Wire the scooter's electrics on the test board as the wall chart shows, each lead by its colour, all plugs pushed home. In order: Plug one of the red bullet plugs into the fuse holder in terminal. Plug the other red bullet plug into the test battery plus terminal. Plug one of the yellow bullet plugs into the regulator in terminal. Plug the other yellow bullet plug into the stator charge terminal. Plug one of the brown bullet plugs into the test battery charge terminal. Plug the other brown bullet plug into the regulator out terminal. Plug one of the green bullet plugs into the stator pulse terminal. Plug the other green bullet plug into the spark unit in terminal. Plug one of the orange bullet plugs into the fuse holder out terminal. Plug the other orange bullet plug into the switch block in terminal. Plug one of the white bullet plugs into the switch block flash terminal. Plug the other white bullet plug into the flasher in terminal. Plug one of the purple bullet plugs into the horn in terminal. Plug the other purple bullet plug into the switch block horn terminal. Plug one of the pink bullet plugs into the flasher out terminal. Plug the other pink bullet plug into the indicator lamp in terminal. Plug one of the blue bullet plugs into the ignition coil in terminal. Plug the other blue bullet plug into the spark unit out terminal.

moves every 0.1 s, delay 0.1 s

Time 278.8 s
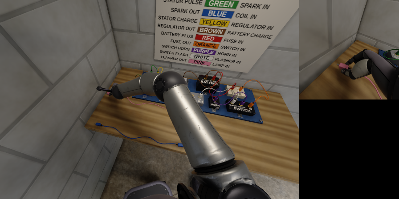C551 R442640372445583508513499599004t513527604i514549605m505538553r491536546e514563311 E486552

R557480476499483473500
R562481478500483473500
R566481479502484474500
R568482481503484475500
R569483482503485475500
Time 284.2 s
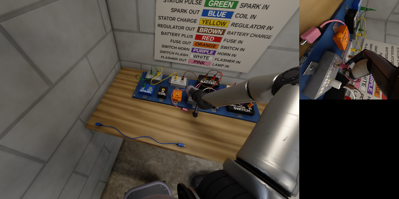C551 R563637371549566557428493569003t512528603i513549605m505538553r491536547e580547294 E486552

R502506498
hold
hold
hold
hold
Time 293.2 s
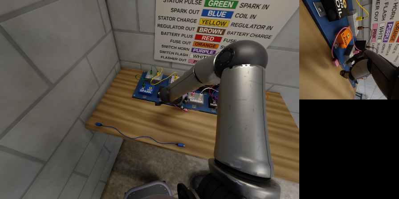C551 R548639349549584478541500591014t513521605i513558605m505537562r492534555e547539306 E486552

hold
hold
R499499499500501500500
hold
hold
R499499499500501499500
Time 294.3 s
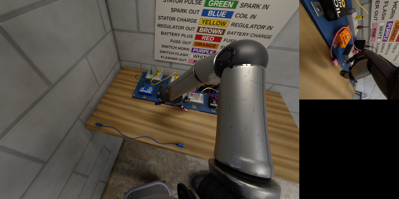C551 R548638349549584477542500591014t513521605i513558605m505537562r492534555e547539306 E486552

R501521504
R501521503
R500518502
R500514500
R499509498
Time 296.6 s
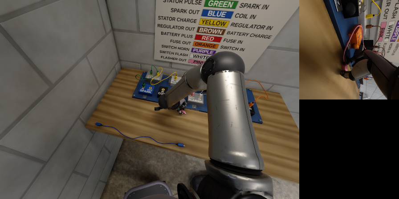C551 R547651349550584477543500590013t513521605i513557605m505537562r492534555e543548311 E486552

hold
Ri500504501
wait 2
Rt500505500i501498501
Ri501496500
Rt500505500i501494500
Rt500505500i501494500
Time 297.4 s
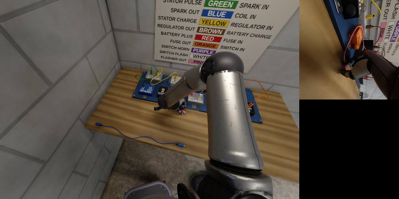C551 R547651349550584477543500590009t512524605i513554606m505537562r492534555e543549311 E486552

Rt500505500i500495500
Rt501505500i501493500
Rt501503499i501495499
Rt501507497i502490496m500500499r500500499
Rt501512495i502486494m500500497r500500497
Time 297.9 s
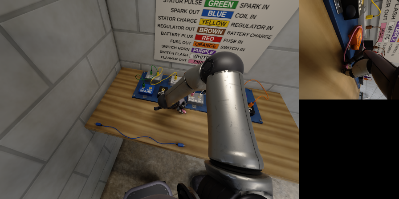C551 R547651349550584477542500591004t513527605i513552606m505537562r492534555e543549311 E486552

Rt501513495i502486494
R499499499i502487496m500500497r500500498
R499494499m500500497r500500498
R499487499r500500498
R499478499t502511497i502489496m500500497r500500498
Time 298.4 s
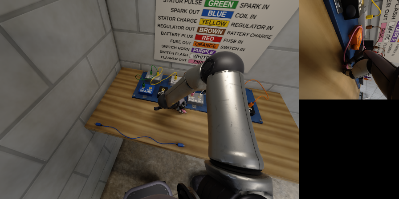C551 R547650349550584477542500591003t512528604i513550606m506537558r492534551e543548310 E486552

R499472499t501507499i501493498r500500498
R499476498t502506499i501494498m500500498r500501498
Ri501495498
Rr499501500
hold
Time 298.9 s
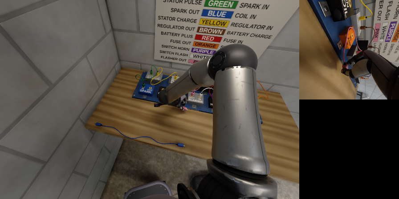C551 R547643349549584477542500591004t513527605i513550605m506537555r492535548e545543308 E486552

hold
hold
R497495492504506507500
R494491485508512514500
R493486482513517520500
R493484484515520523500
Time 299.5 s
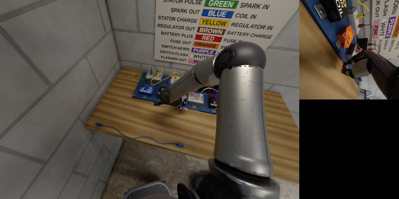C551 R546641347541588478549500587004t513527605i513550605m506537555r491535549e547541306 E486552

R494483488517521523500
R494483492518521523500
R495483495519521522500e533493481
R495483498521521520500e531496483
R496484501522521519500
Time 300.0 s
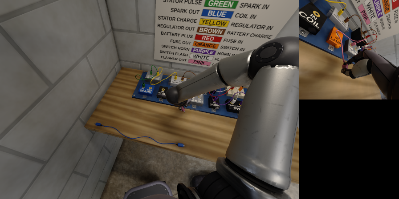C551 R543636344511599491569499573004t513527605i513550605m506537555r491535549e559535299 E486552

R496484504523520518500
R497485507524520516500
R497486509525520515500
R497488512526521513500
R498489514526521512500
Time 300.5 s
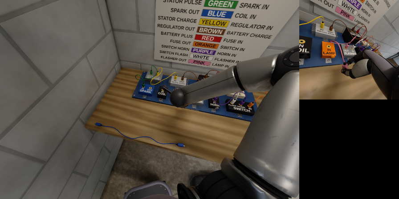C551 R541630347488596526587498548004t513527605i513550605m506537555r491535549e568535295 E486552

R498491518527521511500
R499493521528521510500
R500496526529520508500
R501499531529520506500
R502503537528519504500
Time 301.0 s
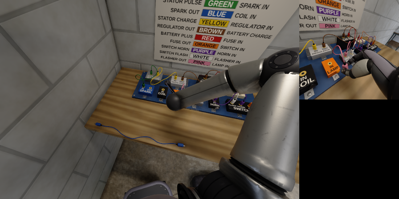C551 R541626356488578562598498522004t513527605i513550605m506537555r491535549e567539298 E486552

R504507542526518503500
R506511543519513501500
R507513540512508501500
R506510528t501508497i500493498
R503505516t502510497i501492498r500501499
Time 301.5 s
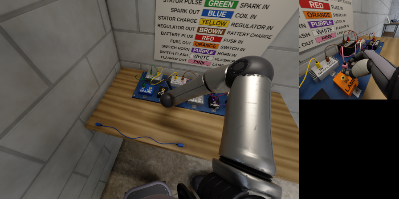C551 R544629373500558582600498502004t513527605i513550605m506537555r491535549e558549307 E486552

Rt501511496i501491497m500501499
Rt501506498i501494498
hold
Rm500499501r500500501
hold
hold
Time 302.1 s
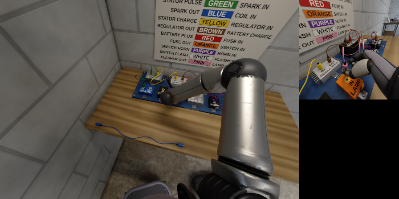C551 R544630376500557582600498501004t513528604i513551605m506538554r491536548e557552309 E486552

R500499498
hold
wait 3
R496507499501500498500
R493514499502500497500
R492518499
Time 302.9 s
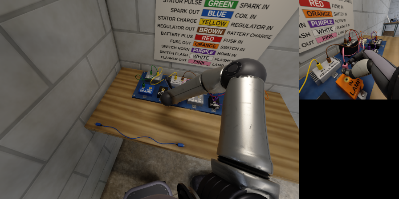C551 R544631376500557582600498501003t513528604i513551605m506537555r491536549e557552309 E486552

R494517499
R497513499
R499510499
R499508499
R499506499
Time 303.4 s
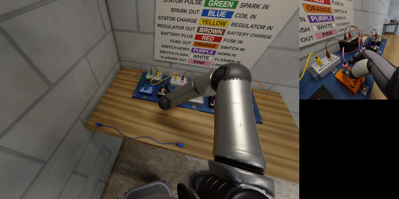C551 R543637376501555583600496501003t513528604i513551605m506537555r491536549e553557311 E486552

R499504499
Rt500507498
Rt500508498i501492498
Rt499509497i501491497m500501499r500500499
Rt500510497i502489497m500501498
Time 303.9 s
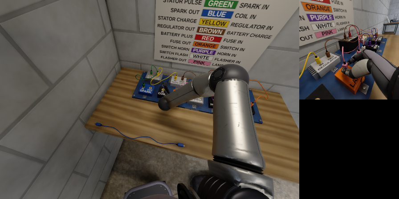C551 R543638376501555583600496501003t514529604i513551605m506537555r491536549e552558312 E486552

Rt500511497i502488496r500500498
R499501499500499500500t500514495i502485494
R498502499500495499500t501518493i503481492
R498503499500491498500t501519493
R497503500500497497500m500500499
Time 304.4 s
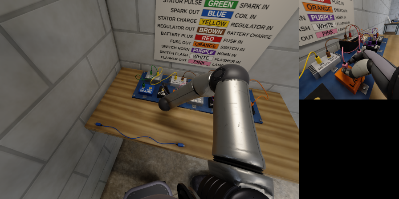C551 R542639376500555584600495504002t514529604i513550605m506538553r491536547e553558312 E486552

R496503500500506497500i503481492
R495504501499515497500
R495505500499519497500
R496505500499515498500
hold
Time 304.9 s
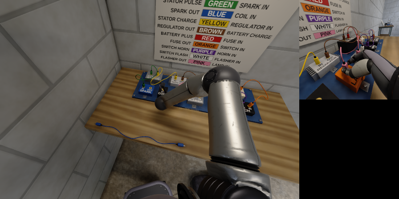C551 R542639376511555583599491493002t514529604i514550605m506538552r491536547e549560313 E486552

hold
hold
hold
hold
R501505499499493499500t501524489i504475488
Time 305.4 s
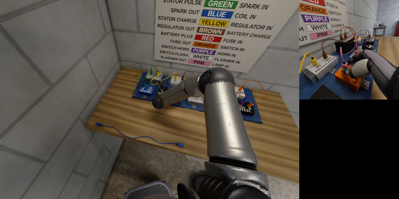C551 R542639376516555582599491487002t514530604i514550605m506538552r491536547e546562314 E486552

R502507499499485498500t501525488i504474487
R503508499499478497500
R503509499499478496500t501525488i504473486
R500509499499489497500
R498509500499504498500
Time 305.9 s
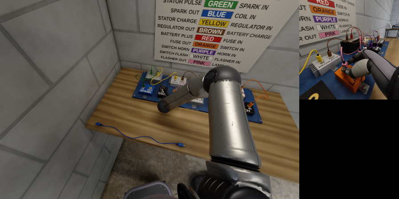C551 R542640377501554584599487507001t515530604i514550605m506538552r491536547e549560314 E486552

R497509500498516500500
R498509500498520501500
R500506501499510502500
R501504500499497503500
R502500500499491506500
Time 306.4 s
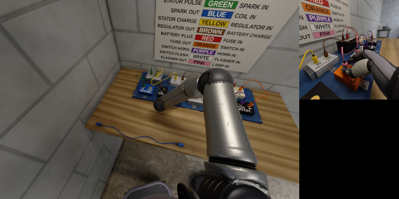C551 R542641376513554583599487493001t515531604i515551606m506538552r491536547e546563315 E486552

R501495499499492509500
R500494499
R499496500
R499501499500500500500t500522490i503475488
R498505499500500497500t500514495i502483493r500501500
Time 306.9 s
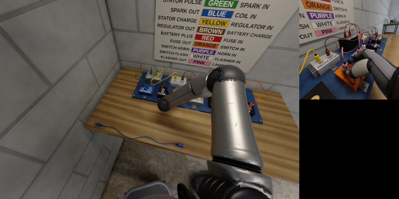C551 R542640375502556583600495501001t513530604i514550605m506538552r491536547e551559312 E486552

R498506499500500496500t499510497i501486495
Rt500512496i502485494
Rt500515495i503482493
Rt500518493i503479491
Rt499520491i501477489
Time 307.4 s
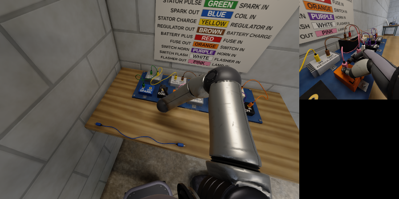C551 R542641376504555584600492501002t515530604i517551606m506538552r491537547e550561313 E486552

Rt499522490i502474487
Rt499518493i502479491
Rt500506498i501493498
Rt501499500i501501500
Rt500497500i500502500
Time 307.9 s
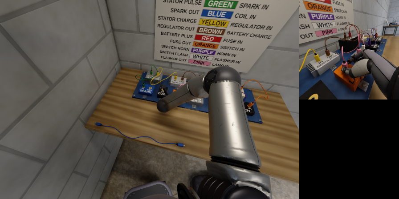C551 R542641376504555584600492501002t515530604i515552606m506538552r491537547e549561313 E486552

Rt499496500i500502499
Rt499495500i500503500
Rt499494501i499505500m500499504r500499503
Rt498495501i498504500m500498506r500497505
Rm500499506r500498505
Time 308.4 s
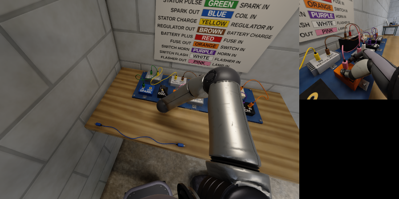C551 R542642376504555583600492501011t515523604i515557606m506537555r491536549e549561313 E486552

Rm499500505r500499505
Rt498498500i499500500m499500504
R500497499500500502500m500500502r501500503
R499493498500500504500m500500502
R498481493r500500501
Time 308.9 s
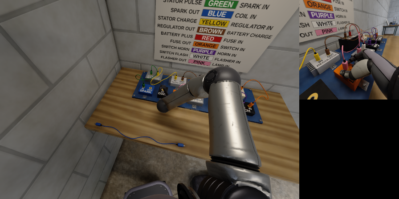C551 R542642376503556583600492501014t513521605i513559606m505536561r492534555e549561313 E486552

R495468487e515477491
R487454478
R477445471500499501500
R467444465499494500500
R458448463498489500500
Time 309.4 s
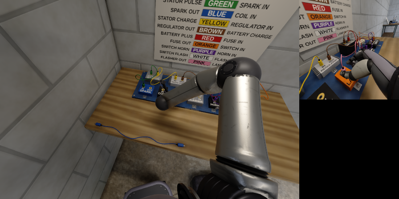C551 R538628369501556583600496502015t512520605i513559606m505536562r491534556e554552309 E486552

R451456462497483500500
R445463463496480500500
R442471464496477499500
R439478465496476499500
R437484466496475499500
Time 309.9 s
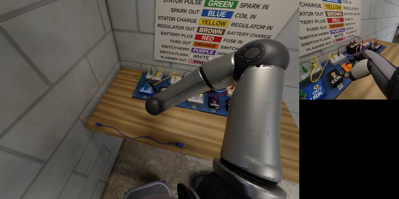C551 R518612355482559578597496525015t512520605i513559606m505536562r491534556e554538303 E486552

R436489467496475499500
R435494468495475499500
R434499470495474498500
R434503471495474498500
R434508472496474498500
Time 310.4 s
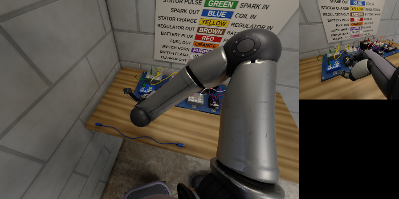C551 R492609343459564565583497556015t512520605i513559606m505536562r491534556e545533302 E486552

R435512473496474498500
R436517475496473497500
R437521476496473497500
R438526478496473497500
R440533479496474497500e465524509
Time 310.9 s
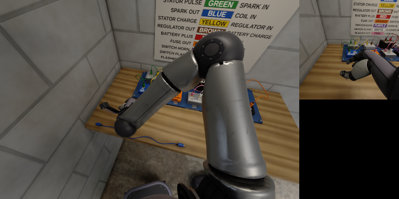C551 R467615332442569543559498581015t512520605i513559606m505536562r491534556e531534303 E486552

R443539481497474496500e465529509
R449546485497476496500
R456551488498478497500
R467551493499484498500
R478546495499490499500
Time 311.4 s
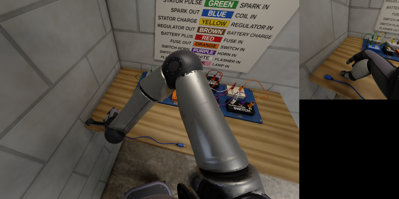C551 R446632325435574520530500595015t512520605i513559606m505536562r491534556e518545307 E486552

R488532498
hold
R498507499
hold
hold
